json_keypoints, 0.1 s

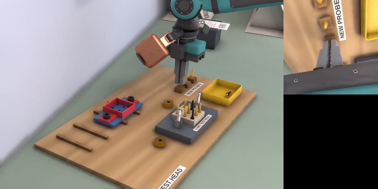R 679 169 50, 0 0 -100, -100 0 0, 3. Camera 200 1178 575, 46 -76 -46, -84 -53 5
{"arm": {"points": [679.9, 169.3, 169.7, 691.1, 169.2, 49.6, 667.7, 169.1, 49.7]}}

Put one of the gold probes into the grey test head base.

{"arm": {"points": [680.1, 169.0, 173.9, 689.8, 168.9, 53.9, 669.4, 168.8, 54.0]}}
